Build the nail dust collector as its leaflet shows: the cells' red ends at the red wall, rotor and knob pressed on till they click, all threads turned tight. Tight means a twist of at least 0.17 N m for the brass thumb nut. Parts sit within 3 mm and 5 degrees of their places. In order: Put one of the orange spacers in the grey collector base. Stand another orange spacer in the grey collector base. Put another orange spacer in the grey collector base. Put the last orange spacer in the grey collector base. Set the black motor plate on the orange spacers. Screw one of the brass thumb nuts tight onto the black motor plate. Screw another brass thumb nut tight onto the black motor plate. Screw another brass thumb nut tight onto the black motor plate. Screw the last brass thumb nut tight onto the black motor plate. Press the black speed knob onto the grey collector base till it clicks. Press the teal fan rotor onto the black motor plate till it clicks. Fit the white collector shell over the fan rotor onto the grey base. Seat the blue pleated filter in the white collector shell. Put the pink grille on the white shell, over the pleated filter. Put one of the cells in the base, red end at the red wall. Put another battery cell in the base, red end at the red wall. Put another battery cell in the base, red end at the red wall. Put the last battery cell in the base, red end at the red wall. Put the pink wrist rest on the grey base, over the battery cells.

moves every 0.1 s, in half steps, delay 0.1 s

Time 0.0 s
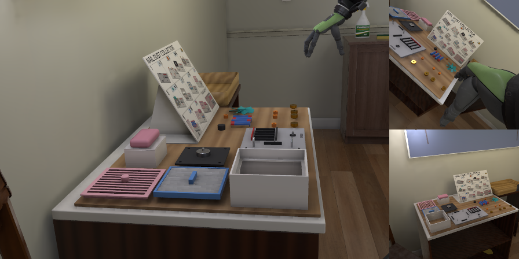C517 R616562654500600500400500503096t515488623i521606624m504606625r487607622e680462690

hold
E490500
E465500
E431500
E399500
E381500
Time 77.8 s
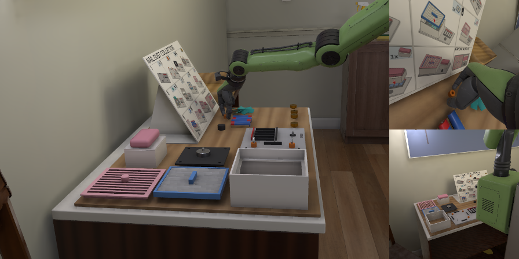C517 R526608638500600500468500595015t515526625i516567625m506543574r490540566e602548587

hold
Rt500506500i500496500
Rt500505500i500496500
Rt500505500i500496500
Rt500505500i500496500
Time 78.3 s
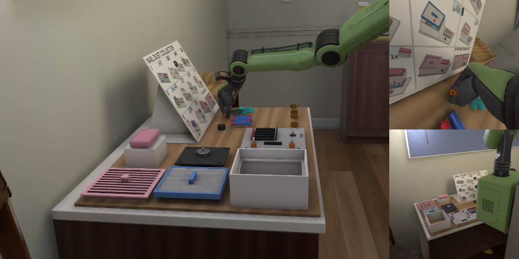C517 R526608638500600500468500595004t515533625i516562625m506543574r490540566e602548587

Rt500502499i500498499
Rt501506498i501494498m500500498r500500499
Rt501510496i502490497m500500497r500500497
Rt501512496i502490497m500500497
Ri501489497m500500497r500500497
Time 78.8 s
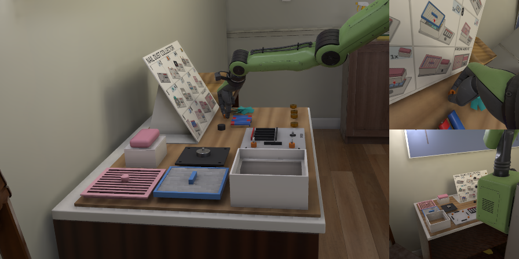C517 R526608638500600500468500595002t515535624i516560625m506543572r490540564e602548587

Rm500500497r500500497
Rm500500497
Rm500500497r500500497
hold
R499490498i502489496m500500497r500501497
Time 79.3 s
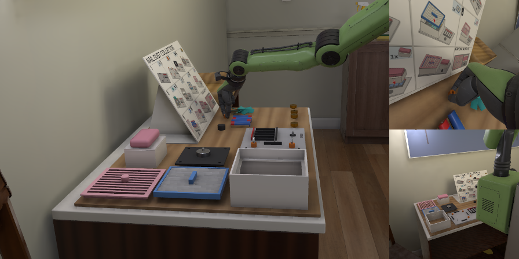C517 R526608638500600500468500595002t515536624i515560625m507544568r490540560e602548587

R498470496502504499500
R498462479503498496500m500500497r500501498
R498466450506486495500
R499476420507474492500
R503482403507468492500m500501498r500501499
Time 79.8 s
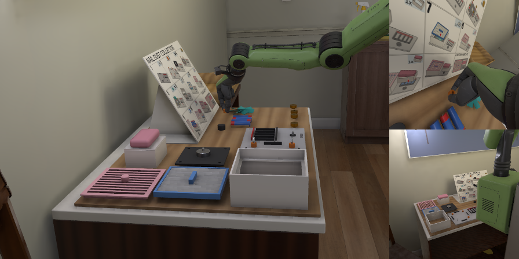C517 R525601631502600503462498593002t515535624i516560625m507544564r490542557e605550588

R509488393505466493500
R516492387504464496500
R522496387503464496500
R527496388500466496500
R527498388500466496500
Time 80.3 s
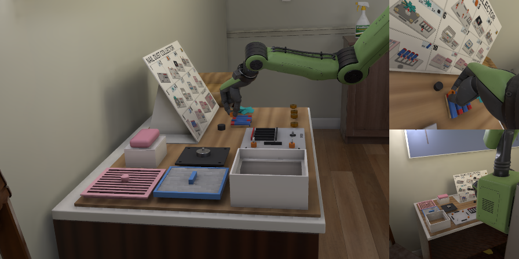C517 R529598607505599509437496578002t515535624i516560625m507545562r490543556e616562585

R530498389498464496500
R533498390498464496500
R535496391497462499500
R537496390496462500500
R539496389495462498500
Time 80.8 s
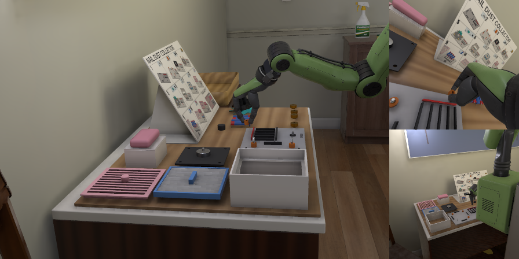C517 R538597579504599510416498554002t515535624i516560625m507545562r490543556e626571577

R538496392495462498500
R538496392495462498500
R541496393495462498500
R541498393493462499500
R538500396493462499500
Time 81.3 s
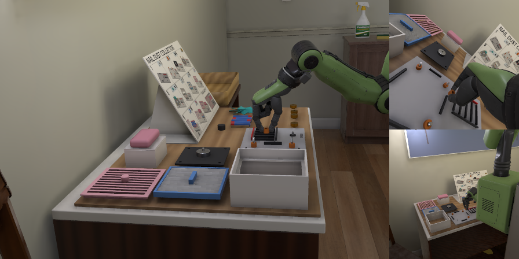C517 R550595548501600506402500518002t515535624i516560625m507545562r490543556e635579563

R536500402494464501500
R531500413494468501500
R525500429496474500500
R520498446496480500500
R515500462497488499500
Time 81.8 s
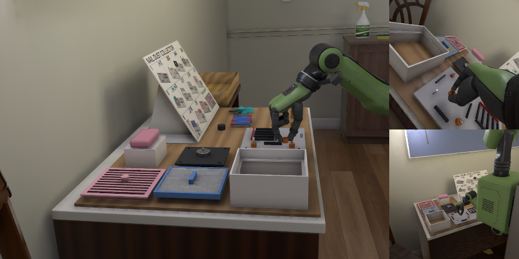C517 R558595527500600502401500489002t515535624i516560625m507545562r490543556e643584544

R507500479497494499500
R502500490
hold
hold
R500500500500500500500
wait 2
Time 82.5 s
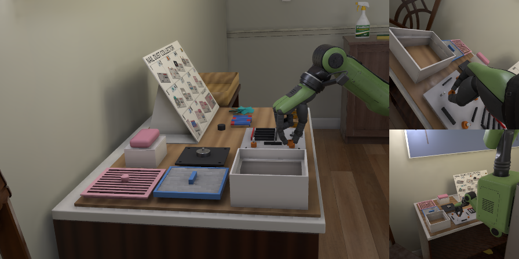C517 R559595523500600501401500485002t515535624i516560625m507545562r490543556e644584539

hold
R501500497
R503502492498498501500
R503502487499496503500
R501502488499496503500
R502504490499496503500
R502506490
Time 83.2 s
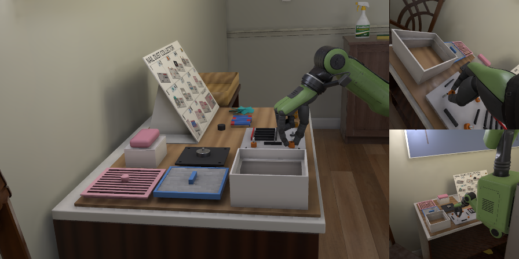C517 R559596520498600500402498482002t515535624i516560625m507545562r490543556e646584537

R502506490498498501500
R502506495500498500500
R501508497
R500510500
R500512500
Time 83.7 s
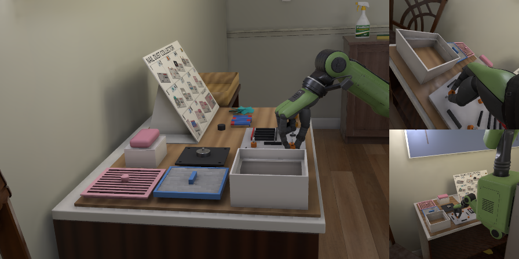C517 R560598519498600499402498481002t515535624i516560625m507545562r490543556e647584536

R500512500
R500512500
R500512500
R500512500
R500512500
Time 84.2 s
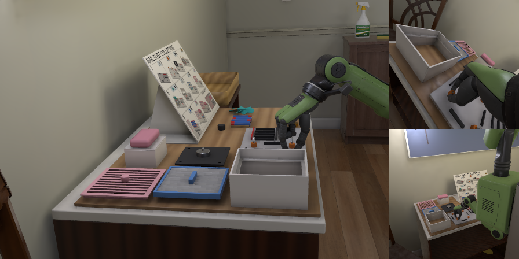C517 R560601519498600499402498481002t515535624i516560625m507545562r490543556e649584536

R500512500
R500512500
R500512500
R500512500
R500508500
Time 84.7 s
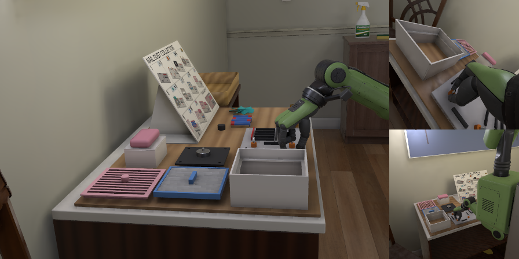C517 R560604519498600499402498481002t515535624i516560625m507545562r490543556e650585536

hold
hold
hold
hold
R500502500t501507498i501492498
R500504500t500502499i500498499
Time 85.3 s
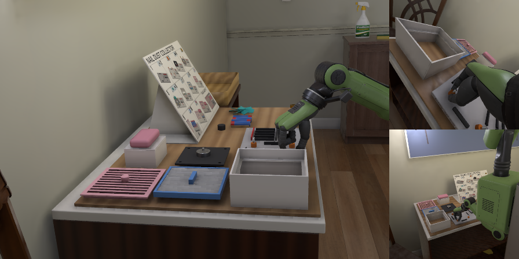C517 R560605519498600499402498481002t515535624i516560625m507545562r490543556e651585536

R500502500t500499500i500501500
R500498500t500498500i500502500
R500494500t500497500i500503500
R500488500t500495500i500504500m500500501
R500478500t500495500m500500502r500498505
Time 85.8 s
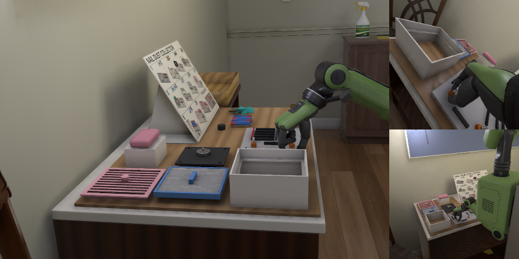C517 R560604519498600499402498481007t515532624i516563625m507545562r490543556e651585536

R500470500m500498507r500497506
R500478500t500498500m500498508r500498507
Ri499500500m500500507r500500505
Rm500501504r500500504
Rm500500502
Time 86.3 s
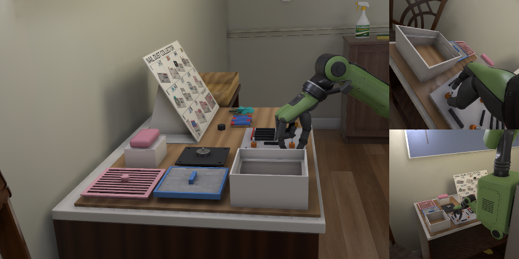C517 R560600519498600499402498481012t515528624i515566625m507543571r490540564e648584536

Rm499500502r500500501
Rt500495501i500506501m499500505
Rt500484502i500519502m499505523
Rt500471501i505530501m498528544
Rt500467498i508529498m498552544
Rt500476497i508520497m501555526
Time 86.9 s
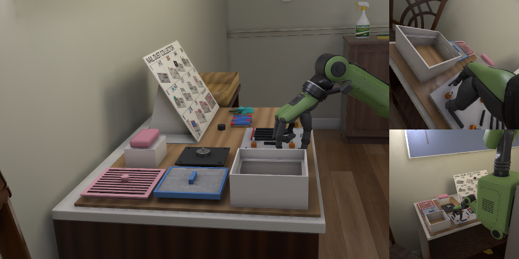C517 R560600519498600499402498481041t515512626i516586628m505549600r490540566e648584536

Rm503533506
Rm502516500
hold
hold
hold
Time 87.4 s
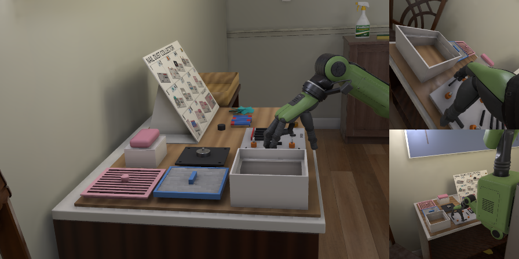C517 R560600519498600499402498481096t515488623i524606624m506606625r490540566e648584536

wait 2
R485490501498502501500t500508501i500494501m500497500
R469478504499504503500t500516501i500484501m500488500
R451470509499506503500t500515501i500485501
R437470513501508502500t500512500i500488500m500488500
R423476520500512500500t500512500i500488500m500488500
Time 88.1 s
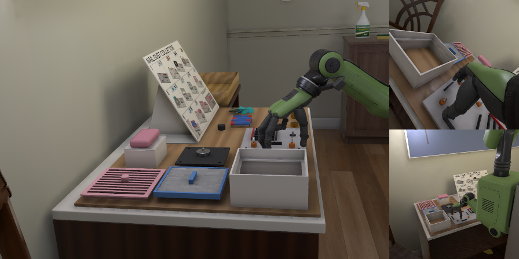C517 R554596520497600499401497484077t515502624i524592625m506596625r490540566e642584537

R413484527502514499500t500507500i500495500m500488500
R409492532502516499500t500506500i500495500m500490500
R408498534502516499500i500497500m500495500
R409502536502514499500i500498500m500499500
R410504535502514499500t500507499i500496499m500498499r500501498
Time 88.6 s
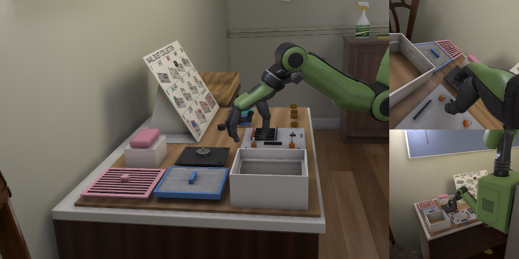C517 R531593527498600500400498496052t515513624i524581625m506581626r490540566e620578541

R415506535500514500500t500501500i500499500m500498500r500501500
R421506534500514500500t500499500m500499500r500500501
R435504530500510500500
R449504523500508500500
R464504518500506500500
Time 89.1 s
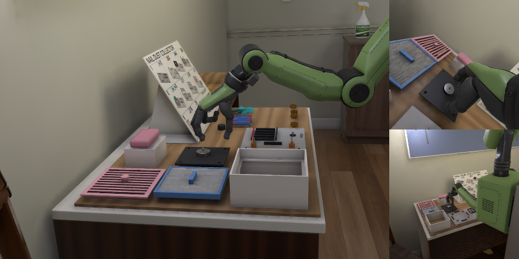C517 R510594535500600500400500508049t515515624i524579625m506579625r490540566e603568545

R477502512
R489500505
hold
hold
hold
hold
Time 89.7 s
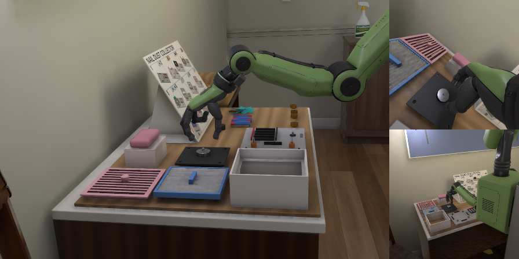C517 R504594538500600500401500510050t515515624i524579625m506579625r490540566e599565545

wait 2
R498506496
R497514490498498501500
R496518488
R497520490500498500500
R498522492500498500500
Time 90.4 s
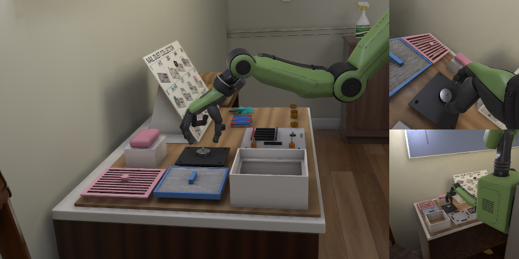C517 R504597536500600500400500509050t515515624i524579625m506579625r490540566e599565544

R499522494500498500500
R501516497
R499510498
R500512500
R500514500
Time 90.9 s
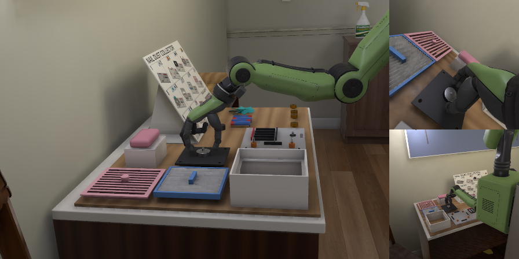C517 R504601535500600500400500508050t515515624i524579625m506579625r490540566e600565544

R500512500
hold
hold
hold
Rt500505500i500495500m500495500
hold
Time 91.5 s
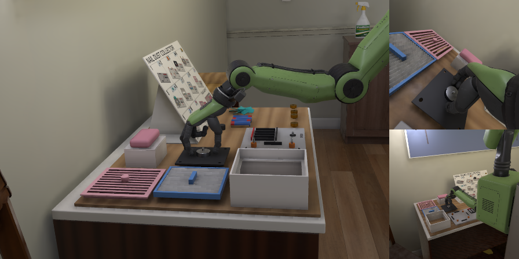C517 R504604535500600499400500508049t515515624i524579625m506579625r490540566e600566544

Ri500495500m500495500
Rt500504500i500495500m500495500
Ri500495500m500495500
Rt500504500i500495500m500495500
Rt500504500i500495500m500495500
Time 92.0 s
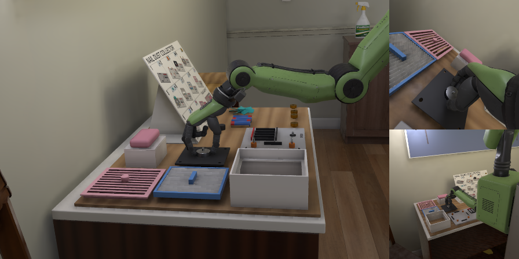C517 R504604535500600499400500508035t515521624i524571625m506571625r490540566e600566544

Rt500501500i500499500m500499500
Rt500507499i500497499m500497499r500500499
Rt501514497i499494498m500495498r500500497
Rt501518496i499492498m500493497
Rt501516496m500493497r500500497
Rt501517496i499491498m500491497r500500497
hold
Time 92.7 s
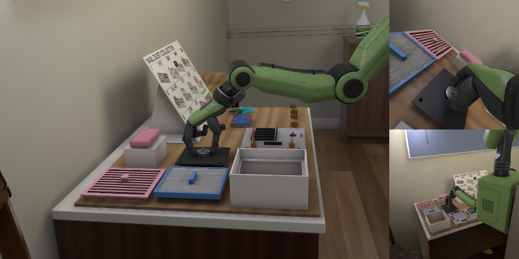C517 R504604535500600499400500508031t515523624i524569625m506569625r490540563e600566544

Rr500500497
hold
Rt502517496r500501497
R502488499
R502470499
